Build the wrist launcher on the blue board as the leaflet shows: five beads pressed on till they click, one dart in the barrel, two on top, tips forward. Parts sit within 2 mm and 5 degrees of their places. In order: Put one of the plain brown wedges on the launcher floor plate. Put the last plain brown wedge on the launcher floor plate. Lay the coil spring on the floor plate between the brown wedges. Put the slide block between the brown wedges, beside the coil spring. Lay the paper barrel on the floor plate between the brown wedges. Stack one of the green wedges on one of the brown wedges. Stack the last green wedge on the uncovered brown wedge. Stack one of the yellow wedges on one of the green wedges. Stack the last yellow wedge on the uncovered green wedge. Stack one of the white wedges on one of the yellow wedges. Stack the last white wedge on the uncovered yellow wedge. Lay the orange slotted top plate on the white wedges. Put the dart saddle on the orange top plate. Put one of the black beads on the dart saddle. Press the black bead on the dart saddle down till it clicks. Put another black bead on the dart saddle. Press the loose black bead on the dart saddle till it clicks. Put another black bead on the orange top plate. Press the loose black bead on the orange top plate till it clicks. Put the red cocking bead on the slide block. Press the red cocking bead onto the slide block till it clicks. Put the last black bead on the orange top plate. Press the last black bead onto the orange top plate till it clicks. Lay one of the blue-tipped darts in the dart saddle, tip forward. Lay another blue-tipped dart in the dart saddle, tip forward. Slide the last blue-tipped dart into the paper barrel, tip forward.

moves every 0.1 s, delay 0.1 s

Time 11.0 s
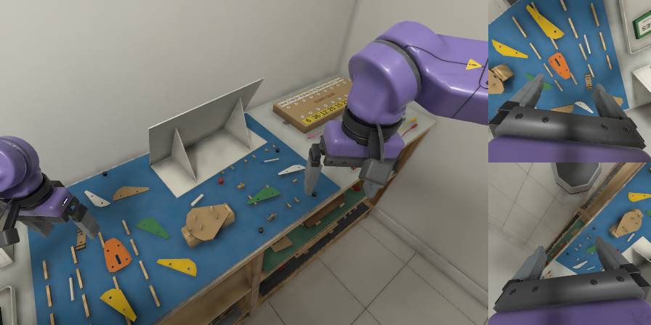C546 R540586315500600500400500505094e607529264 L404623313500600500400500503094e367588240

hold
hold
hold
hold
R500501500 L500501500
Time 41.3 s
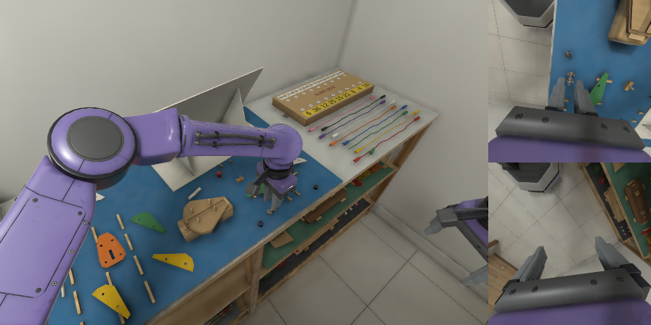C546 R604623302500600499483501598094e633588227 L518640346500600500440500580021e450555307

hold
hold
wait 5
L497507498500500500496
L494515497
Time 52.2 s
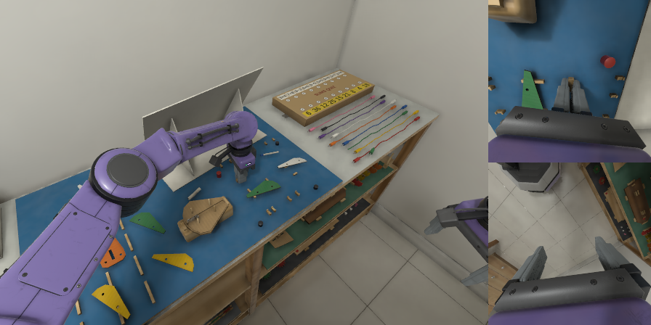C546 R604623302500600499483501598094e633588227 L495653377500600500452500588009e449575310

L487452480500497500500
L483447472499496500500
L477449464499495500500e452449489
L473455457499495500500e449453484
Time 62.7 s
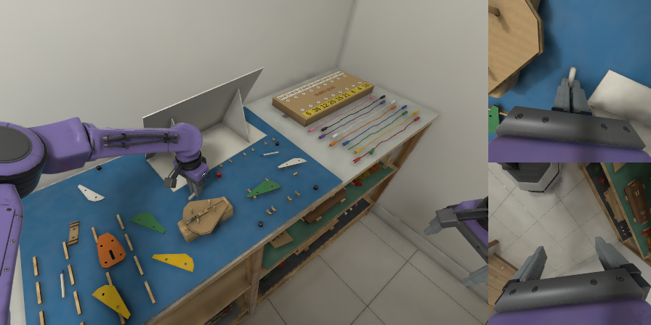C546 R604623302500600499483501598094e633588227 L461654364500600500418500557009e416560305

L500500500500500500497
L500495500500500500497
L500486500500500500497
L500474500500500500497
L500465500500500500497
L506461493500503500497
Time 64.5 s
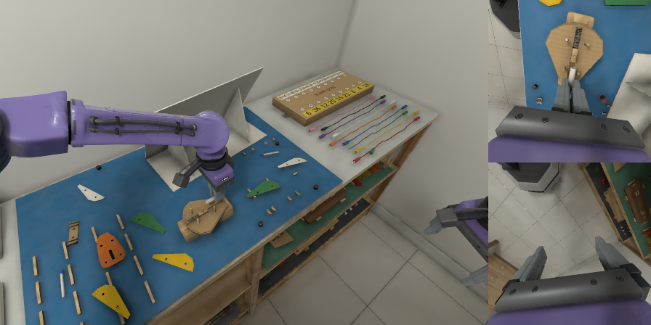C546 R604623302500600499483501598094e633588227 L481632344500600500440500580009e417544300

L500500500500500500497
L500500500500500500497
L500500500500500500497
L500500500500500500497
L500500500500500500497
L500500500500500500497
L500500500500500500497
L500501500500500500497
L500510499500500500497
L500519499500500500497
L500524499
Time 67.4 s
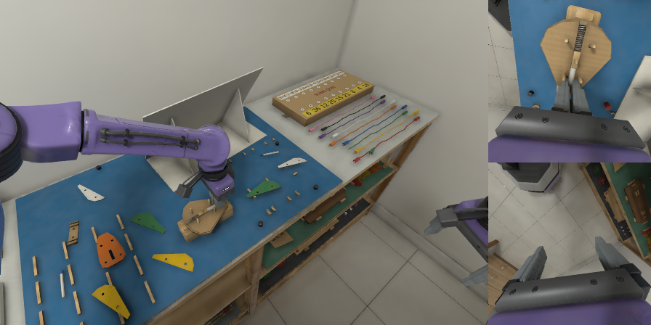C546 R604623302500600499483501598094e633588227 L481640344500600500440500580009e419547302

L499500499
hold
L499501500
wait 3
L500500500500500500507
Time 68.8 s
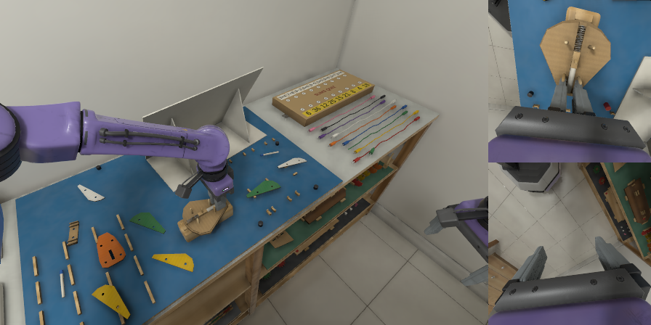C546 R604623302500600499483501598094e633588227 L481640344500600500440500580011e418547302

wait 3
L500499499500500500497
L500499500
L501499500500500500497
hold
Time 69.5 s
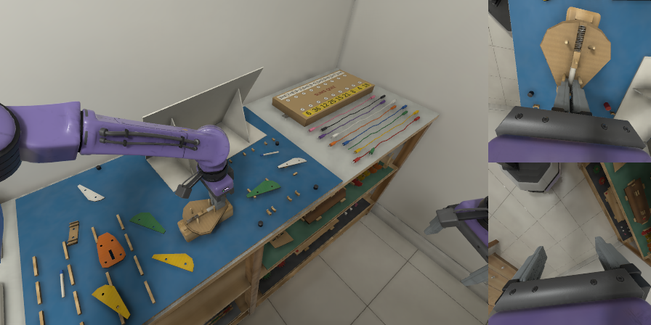C546 R604623302500600499483501598094e633588227 L481640344500600500440500580009e419547302

L501501501
hold
hold
hold
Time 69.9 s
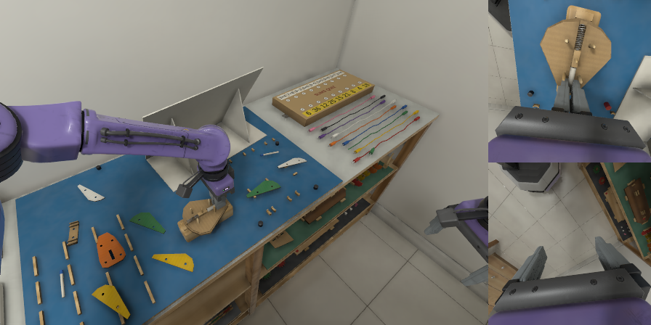C546 R604623302500600499483501598094e633588227 L481640344500600500440500580009e419547302

hold
L500500499500500500507
hold
hold
hold
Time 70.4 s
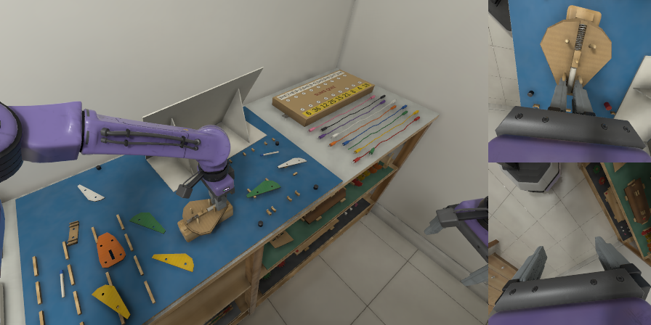C546 R604623302500600499483501598094e633588227 L481640344500600500440500580016e419547302

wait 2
L499490500e496498498
L500480500e495494496
L500467500e494489493
L498462500500501500500
L484466499500505500500
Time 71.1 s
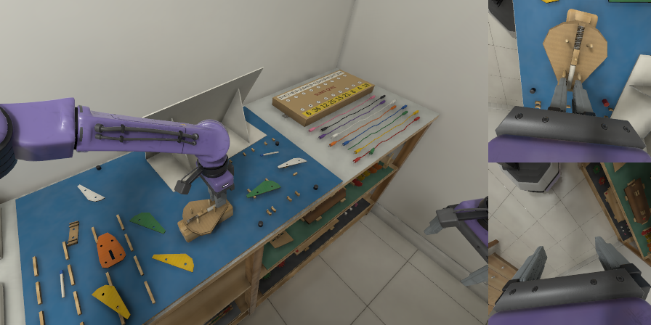C546 R604623302500600499483501598094e633588227 L481632344500600501440499580016e417544300

L468476498499510500540
L450489497499518500500
L439498497499526500500e449514480
L434504497500533500500e445521476
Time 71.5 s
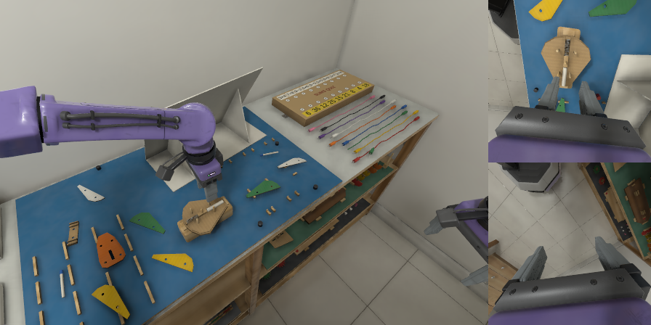C546 R604623302500600499483501598094e633588227 L467626343500600500455500589056e405543294

L433506496500537500500e446526474
L434509496500539501500e450527471
L435512496500539501500e455529470
L438521497500537501500e462531472
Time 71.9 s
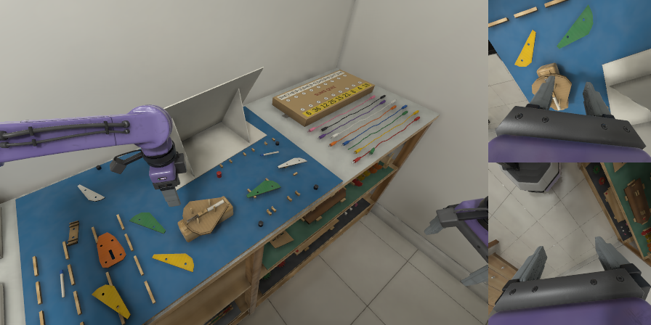C546 R604623302500600500483501598094e633588227 L448627342501600500491500600056e387552284

L443530497500534501500
L453539497500526501500
L465541497500519501500
L480530498
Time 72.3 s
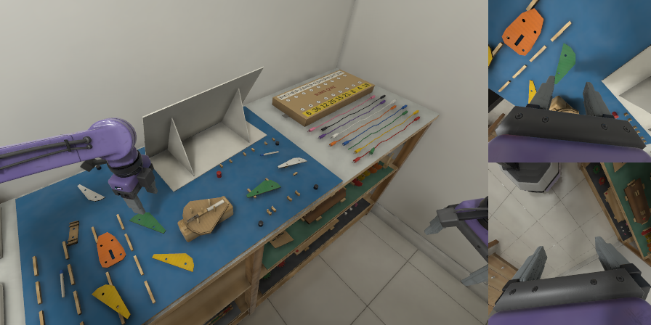C546 R604623302500600500483501598094e633588227 L430637340501600500528500596056e379562277

L491516499
L498505500500501500500
hold
hold
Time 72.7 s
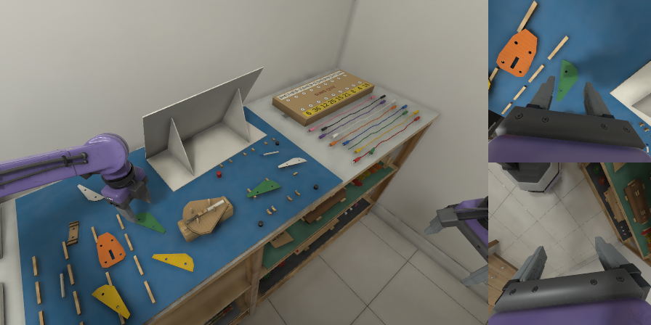C546 R604623302500600499483501598094e633588227 L426643340500600500533500594056e378563276

hold
hold
L497507501500500500495
L495515502
L494522502
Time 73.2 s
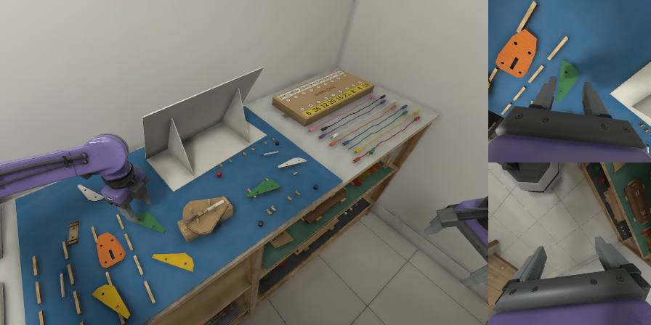C546 R604623302500600499483501598094e633588227 L426645340500600500533500594051e378564277

L495524501
L497522501
L499519500
L500512500
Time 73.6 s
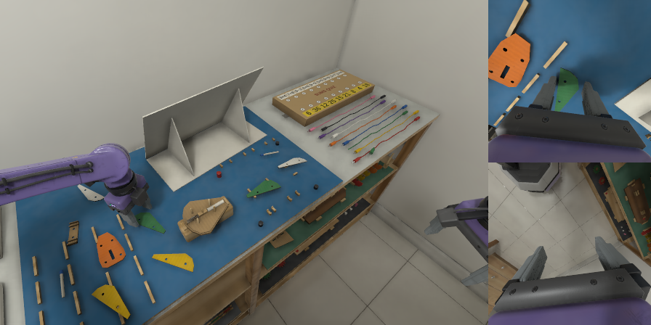C546 R604623302500600499483501598094e633588227 L425652341500600500533500594051e379566278

hold
hold
hold
L500501500500500500482
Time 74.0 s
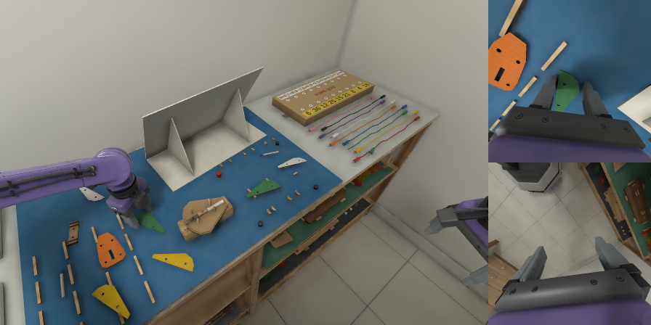C546 R604623302500600499483501598094e633588227 L425654341500600500533500594051e379566278

hold
hold
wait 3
L504485500e499498498
L508470500e499494497
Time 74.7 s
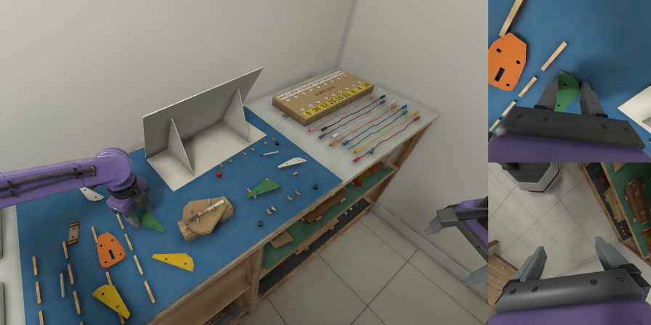C546 R604623302500600499483501598094e633588227 L425654341500600500533500594042e379566278

L515452500500499500500
L520445499500498501500
L523442499
L523445500499498500500
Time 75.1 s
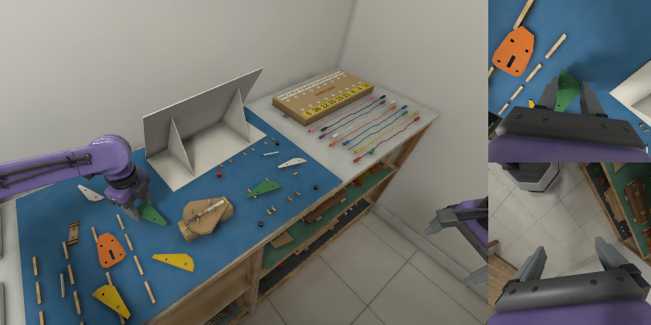C546 R604623302500600499483501598094e633588227 L430637341500600501532499595042e379561277

L517461500499499500500
L509479500
hold
hold
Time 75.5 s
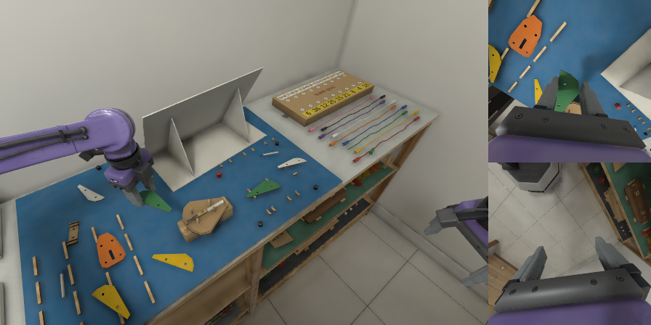C546 R604623302500600499483501598094e633588227 L435627341500600500531500595042e381556278

hold
B500500503
B500500513
B500500529
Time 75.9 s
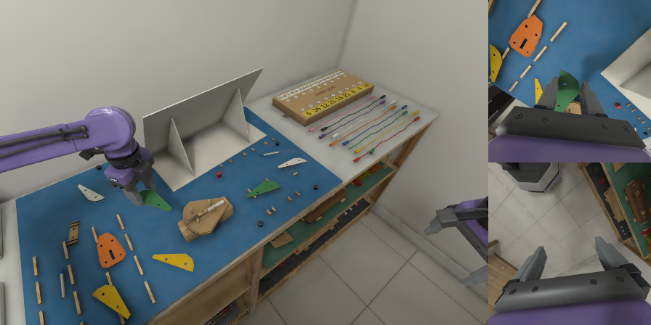C546 R604623302500600500483501598094e633588227 L435627341500600500531500595042e381556278

R499500501 L498500500 B500500545
R498499501 B500500559
R498499501 B500500569
L499500499 B500500576
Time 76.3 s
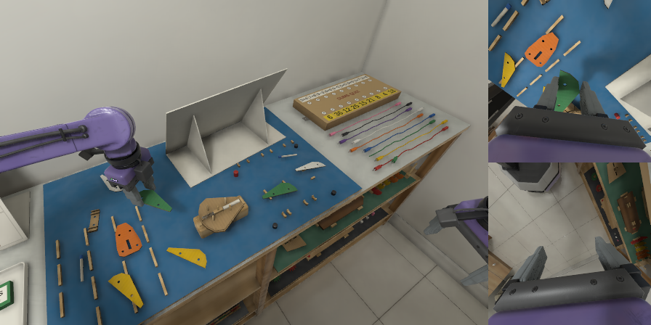C546 R604623303500600499483501598094e633588230 L434627341500600500531500595042e380556275

R499500500 B500500578
L499500499500499500500 B500500578
B500500575
B500500568
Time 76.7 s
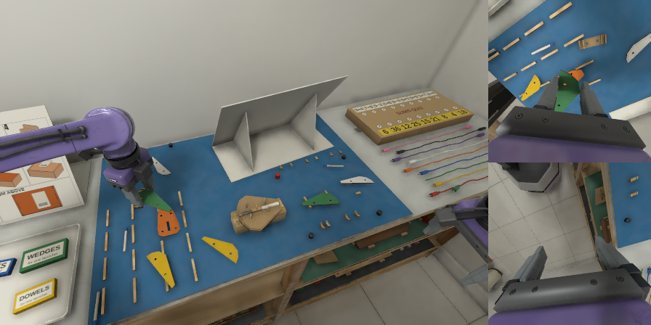C546 R603623303500600499483501598094e633588231 L434627340500600500531500595042e379556274

B500500557
L501499500 B500500543
R501500499 L502499500 B500500528
R502500499 B500500513
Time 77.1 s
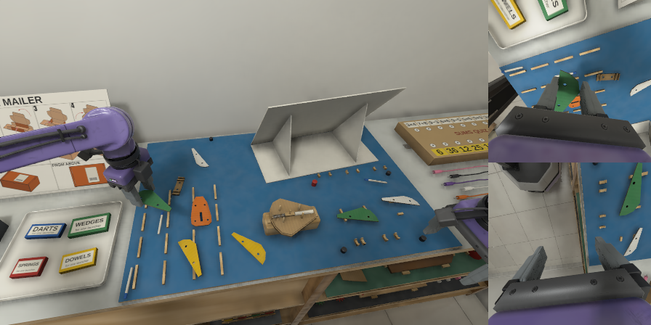C546 R603623303500600499483501598094e633588228 L434627340500600500530500595042e381556277

R502500499 L503500501500501500500
hold
hold
hold
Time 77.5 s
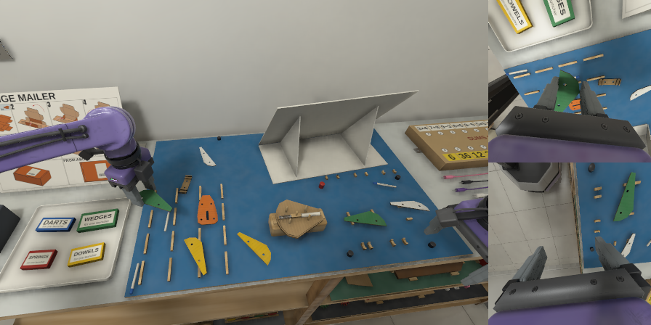C546 R604623302500600499483501598094e633588227 L435627341500600500531500595042e381556278

hold
L516501500500499500500
L534501500500497500500
L552502499500495500500
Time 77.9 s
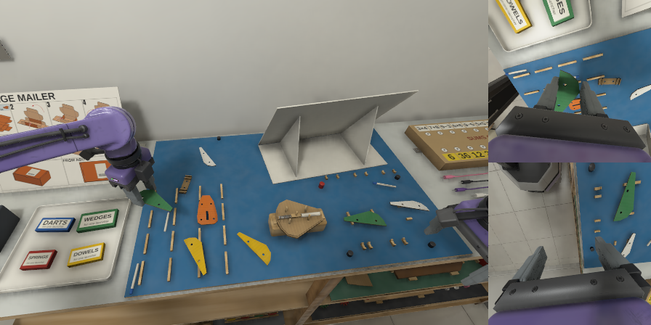C546 R604623302500600500483501598094e634588227 L439627341500600500530500595042e384554281

L561502499500493500500e535486530
L565502499500491500500e540487531
L566502499501490499500e545488531
L566502499501490499500e548488529
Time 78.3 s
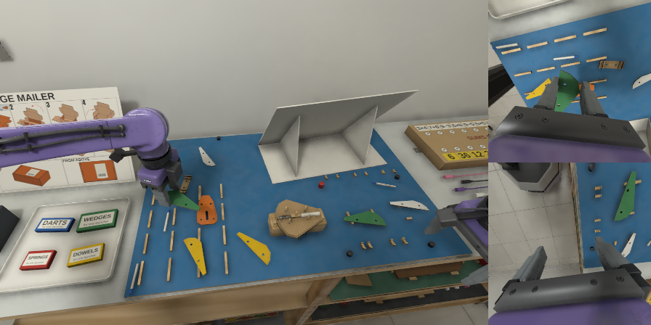C546 R604623302500600499483501598094e633588227 L456628341499600499522501597042e396549291

L566503499501489499500e550490526
L567502499501489499500e552493524
L567502499501488499500e554495521
L567502499501489499500e556497518
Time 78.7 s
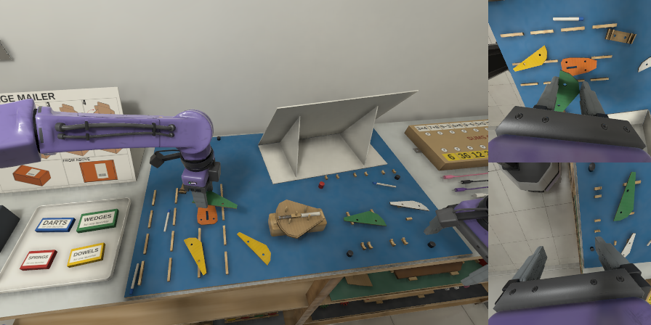C546 R604623302500600499483501598094e633588227 L478629341499600500510500599042e414546300

L566502499500489499500e557499515
L566503499500489499500e559501511
L566502500501490499500e559504508
L567503500501491499500e560508505
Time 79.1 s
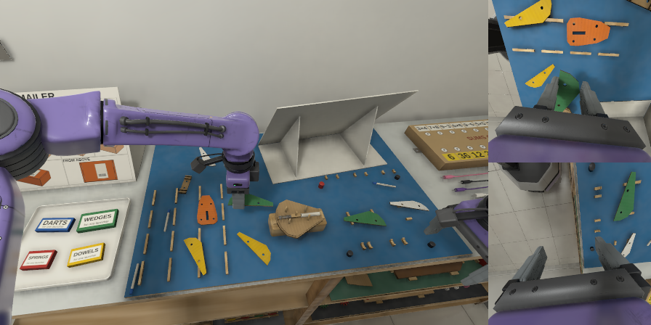C546 R604623302500600499483501598094e633588227 L503630341499600500496500600042e434546304

L565503500501492499500e558512502
L557505499501493499500e552514500
L546506499
L529505500
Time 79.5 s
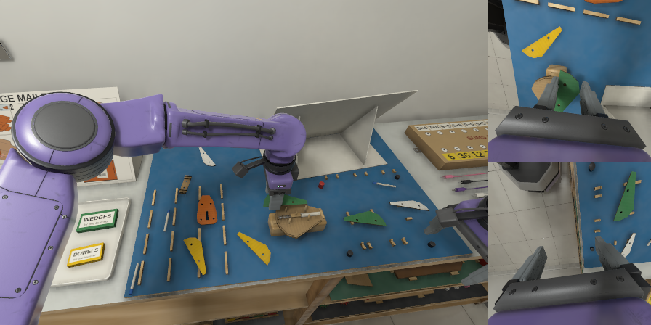C546 R604623302500600499483501598094e633588227 L521631341499600501488499599042e451550305

hold
hold
hold
hold
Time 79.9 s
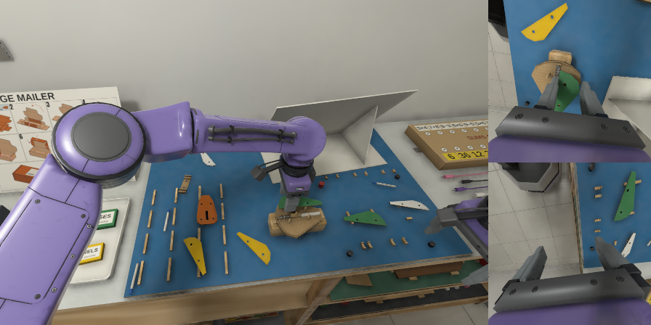C546 R604623302500600499483501598094e633588227 L527632341500600501487499599042e455552305

hold
hold
hold
hold
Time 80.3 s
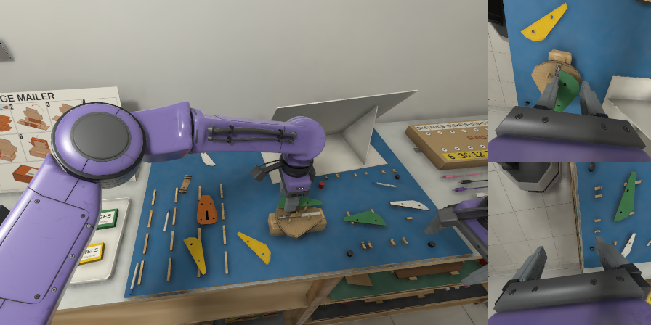C546 R604623302500600499483501598094e633588227 L527632341500600501487499599042e455552305

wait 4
L499504500500499500500
L499509500
L499512500
L500511500
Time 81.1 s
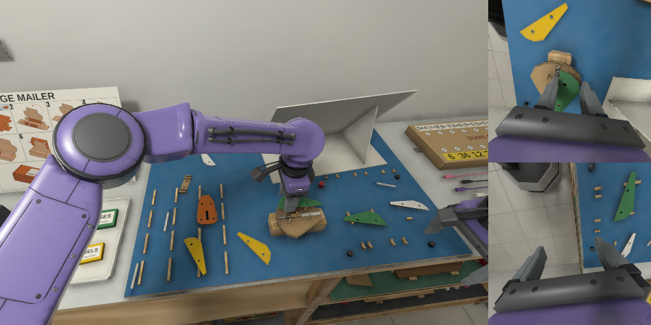C546 R604623302500600499483501598094e633588227 L526634341500600501487499599042e455553305

L500507500
hold
hold
hold
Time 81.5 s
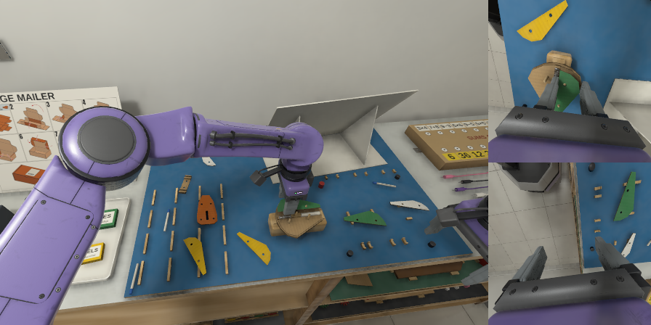C546 R604623302500600499483501598094e633588227 L526636341500600501486499599042e455553305

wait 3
L500504500
L500508500
L500509500
L500505500500500500510
L500501500500500500507
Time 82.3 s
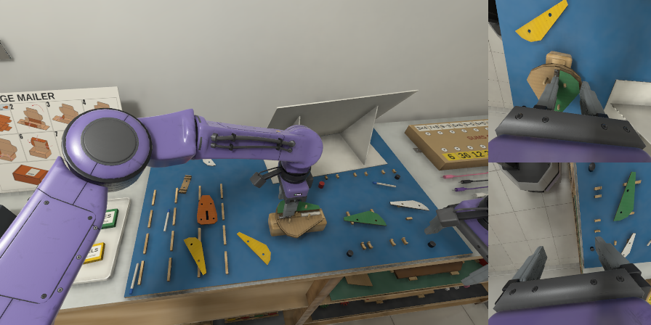C546 R604623302500600499483501598094e633588227 L526638341500600501487499599052e456555305

hold
hold
hold
hold
R497504513500502500462 L500489500
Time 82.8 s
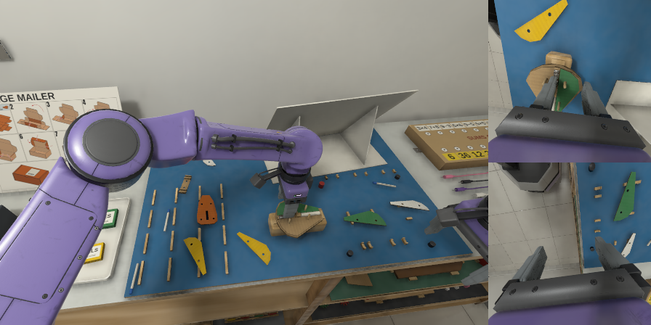C546 R604623302500600499483501598094e633588227 L526638341500600501487499599049e456554305

R493508526500504500500 L496478499
R489514541500508500500 L480472496500499500500e476479498
R488518548501511500500 L460475492500498500500e458474498
R487521552501514500500 L443482488499496500500e444473496
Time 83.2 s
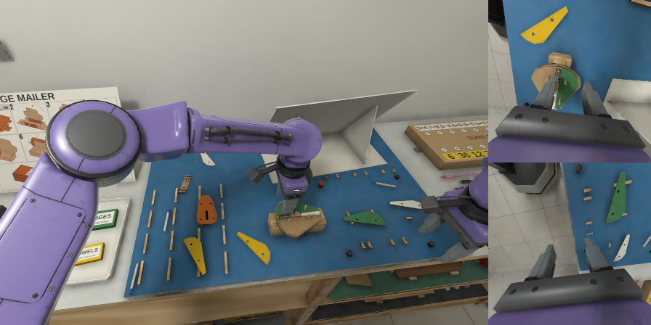C546 R601627313501600499489501599056e633574237 L521631340500600502486498599049e449549305

R486522553502516500500 L433488485499495500500e438475492
R485523553502515501500 L430492484499494500500e436479488
R485524553503514501500 L429494484499493500500e436482484
R487526547502511501500 L430495484499492501500e437485480
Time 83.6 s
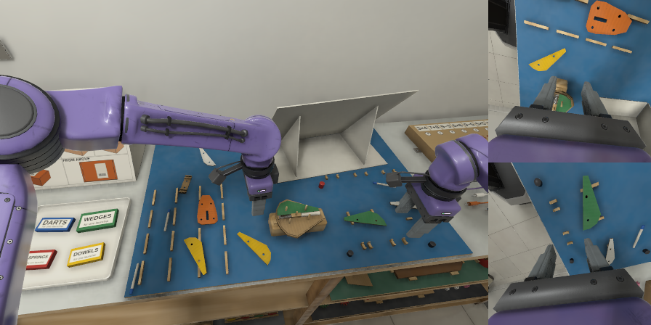C546 R597634330501600499506501600056e628558256 L500627335501600502479499598049e429541301

R489525539502508501500 L429495484499492501500e438489476
R492518525 L428495484499492501500e439493472
R496510513 L428495484499491501500e439497468
L429495483499491501500e440501464
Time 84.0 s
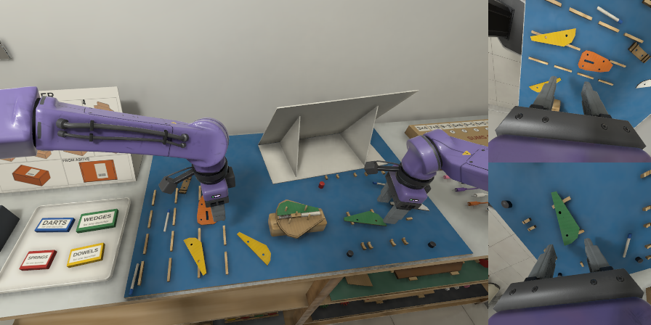C546 R593641340500600500513500599056e622557267 L476625329501600501470499595049e408538291

L429495483499491501500e441506460
L429495483499491501500e442511455
L429495484499491501500e444518452
L429495484499491501500
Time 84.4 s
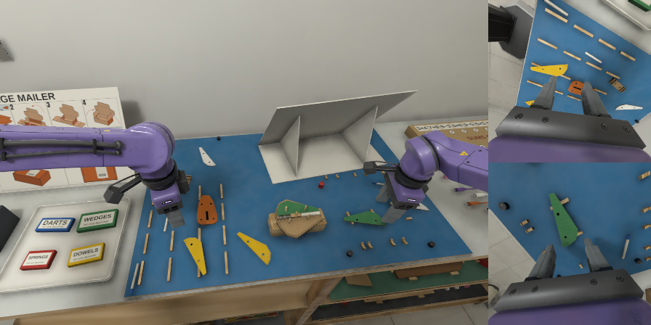C546 R593641341500600501513499599056e622558267 L453624324501600501460499592049e388541277

L429495484499492501500
L429495484499492501500e452552444
L430496484499493501500e456576445
L431497484499493501500e466595448
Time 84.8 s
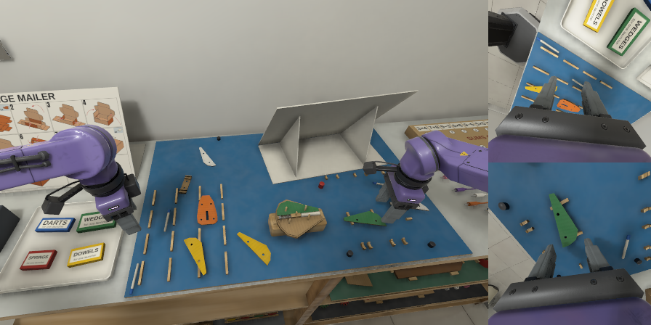C546 R593641341500600501513499599056e622558267 L427621318501600501451500587049e371558258

L431499485499494501500e480594452
L436503486e493576458
L445508487498497502500e500553465
L463508491
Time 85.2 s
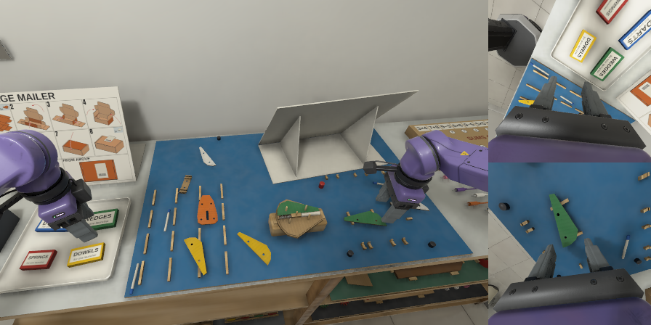C546 R594641341500600501513499599056e623558267 L407622313502600501447500585049e367586242

L481505495499498502500
R500500500
hold
hold
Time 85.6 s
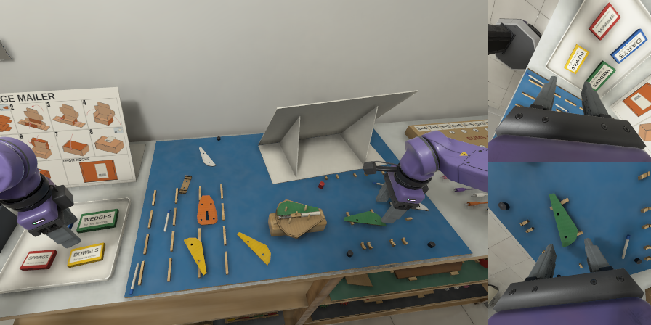C546 R593641341500600501513499599056e622558267 L404623312500600500446500584049e367590240

hold
hold
R497508501500500500494
R495516502
R494523502
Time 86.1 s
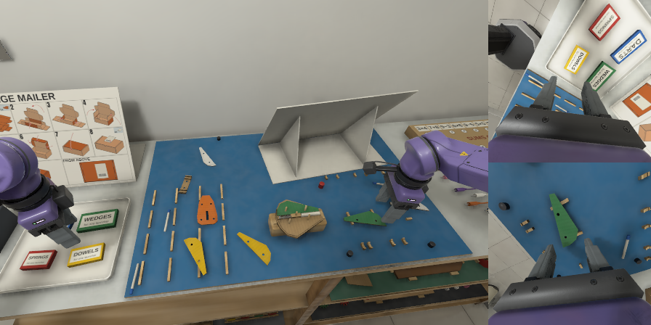C546 R593642341500600501513499599050e622558268 L404623312500600500446500584049e367590240

R495525501
R497523500500499500500
R499520499
R500512500
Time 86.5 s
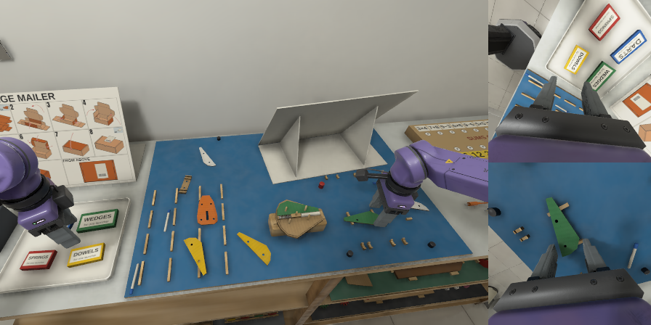C546 R591651341500600500513500599050e621561271 L404623312500600500446500584049e367589240

R500506500
hold
hold
hold
